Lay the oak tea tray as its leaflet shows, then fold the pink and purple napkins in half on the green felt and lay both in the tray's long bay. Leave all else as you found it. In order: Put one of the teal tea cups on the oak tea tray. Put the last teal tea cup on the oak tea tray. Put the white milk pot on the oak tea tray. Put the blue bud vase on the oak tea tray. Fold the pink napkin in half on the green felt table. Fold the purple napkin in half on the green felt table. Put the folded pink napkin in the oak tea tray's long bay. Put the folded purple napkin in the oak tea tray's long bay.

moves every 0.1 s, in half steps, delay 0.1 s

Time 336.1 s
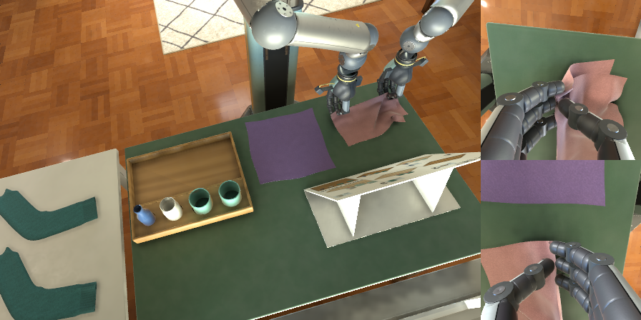C560 R567722428500600500473500596000t500483644i523497645m500501647r477498645e509614402 L612722441500600500527500404000t500506643i523495645m500489647r477495645e661603471

R490524533 L489524535e503528523
R493512517 L494510519e502516516
Li500501500
Lm500508497
L497500501
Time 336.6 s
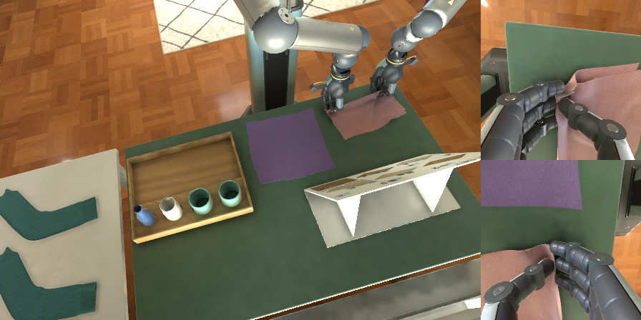C560 R565728436500600500473500596000t500483644i523497645m500501647r477498645e509618404 L610728448500600500527500404000t500506643i523495645m500488647r477495645e662608475

hold
hold
R497496503 L501496503
R493496501t500501499i500507501m500502499r500506501 L504494502t500501500i500495501m500502499r500496501
R490496498t500495501i500514502m500513500r500518502 L504494502t500513502i500486502m500493500r500487502
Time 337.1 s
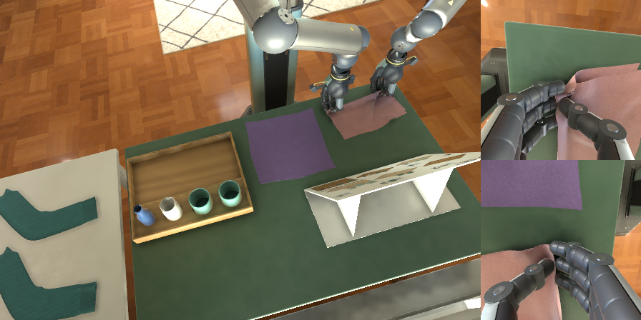C560 R565728436500600500473500596000t500483644i523497645m500501647r477498645e509618404 L610728449500600500527500404000t500506643i523496645m500488647r477495645e662608476

R488496497t500491501i500526502m500518500r500522501 L506496502t500520502i500481502m500487499r500481501
R489494500t500490501m500521500r500516500 L507494503t500519502i500484501m500487500
R491492501t500493501i500516500m500515500r500513500 L507492503r500490500
R494482499 L503482503t500506500
R498470499i500503500 L499470502
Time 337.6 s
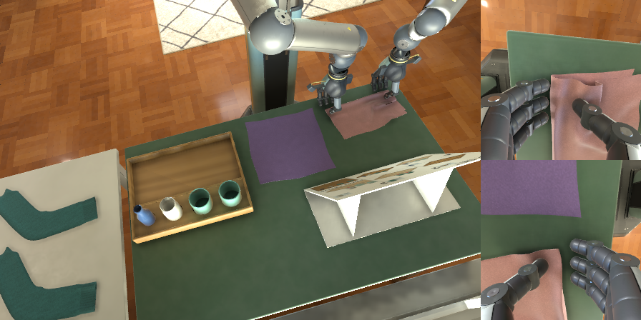C560 R562727435500600500473500596029t500475645i523522647m500521646r477520646e507618403 L612727449500600500527500404030t500524645i523476647m500476647r477477646e663607478

R502454496 L498454495
R505444489e504460486 L497444488
R512444472 L498444469
R522452459 L501452452
R520466459 L501464452
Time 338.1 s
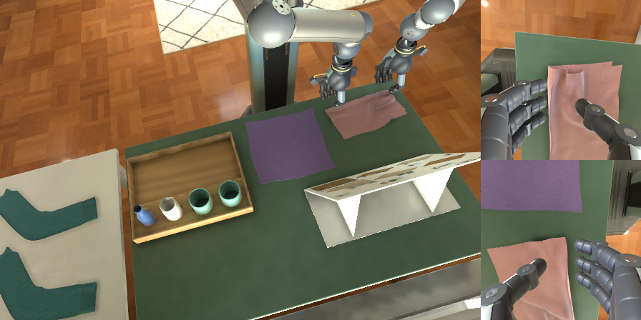C560 R564715432500600500473500596034t500474645i523525647m500525647r477525647e507609400 L613715446500600500527500404033t500527645i523475647m500475647r477475646e664601479

R515478470 L500476465
R507488483 L498486484
R501494498 L497494497
hold
hold
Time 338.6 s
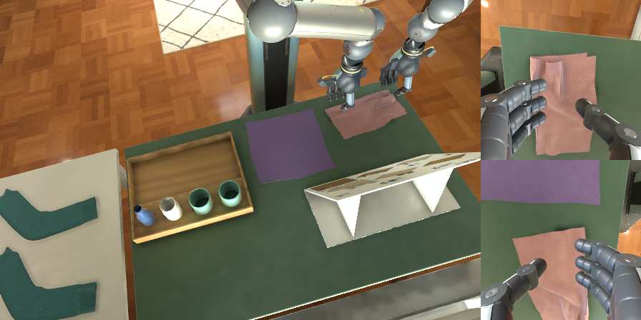C560 R568710425500600501473499596034t500474645i523525647m500525647r477525647e507605399 L613710438500600500527500404033t500527645i523475647m500475647r477475647e663598475

R505516498488500497500 L501516509488500497500
R512532497476500494500 L502534516476500494500e509514534
R516540498471500492500 L501542522471500492500e510522543
R517542496469500491500 L502542520469500491500
R514546497475498492500e523538527 L503548519475500493500
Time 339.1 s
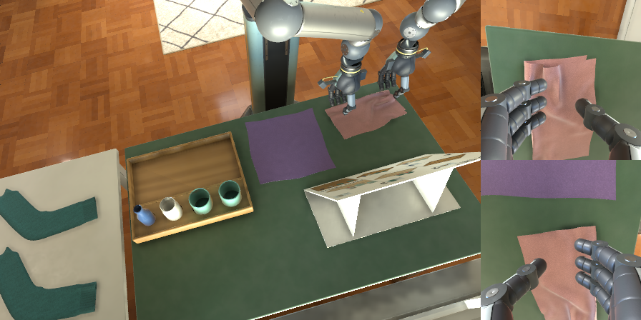C560 R570715424503599487474514595034t500473645i523525647m500525647r477525647e512608402 L614716439504599486527486405034t500527645i523475647m500475647r477475647e665601481

R510546498483498493500e512540523 L503548512485500496500
R503540499493500497500e507532518 L501540507493500497500
R497530501 L497530503
R495516507 L493516512
R494504515 L492504523e502510520
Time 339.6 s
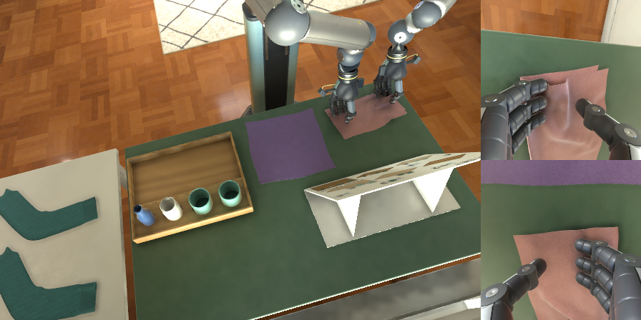C560 R573727423507596474474527593034t500473645i523525647m500525647r477525647e516617408 L614727442507596474526473407034t500527645i523475647m500475647r477475647e665608486

R491502520 L491502531e504512532
R489500526i500502501r500503501 L489500536
R490500524i500503501m500502501 L489502535i500497501
R491500520m500503501r500504501 L491500527i500497501m500498500
R494494513i500503501 L492494518m500497500
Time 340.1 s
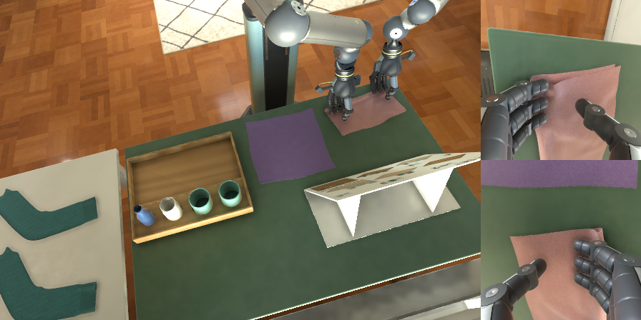C560 R571727427507596474474527593032t500473645i523523646m500524646r477523646e516618409 L612728449507596474526473407032t500527645i523477646m500477646r477476646e666610492

R495486507i500504501r500504501 L494486508i500496501m500496501r500498501
R497472501512500503500i500502500 L496472500511500505500i500496501m500498500
R498460499523500508500i500500499m500499500r500499500 L496458498523500508500i500499500m500500501
R498450495527500507500m500499500 L498448495527500507500i500501500m500501500
R499450497527500507500i500499500 L502448496528500506500r500501500
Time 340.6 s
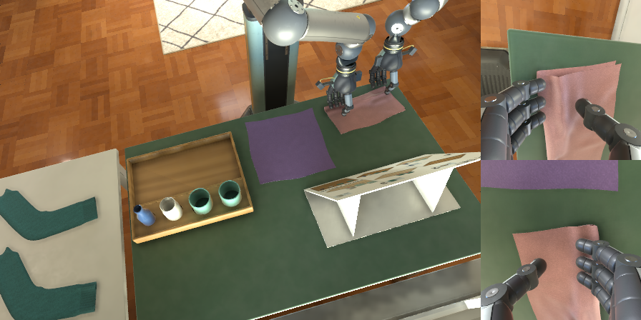C560 R571722429505598482473519595035t500473645i523526647m500526647r477526647e514615406 L611722451504598481526481405035t500527645i523473647m500474647r477474647e666607491

R500466500517500505500 L502466501519500502500
hold
L498496504502500501500
hold
hold
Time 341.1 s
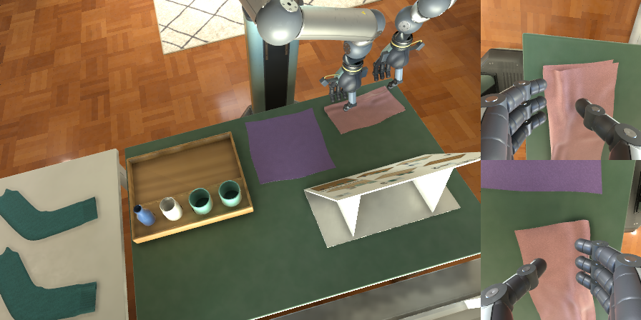C560 R571715429501600495473505596034t500473645i523525647m500525647r477525647e512611403 L612716451501600494527494404034t500527645i523475647m500475647r477475647e666604486

hold
hold
R496498500 L496498500
hold
hold
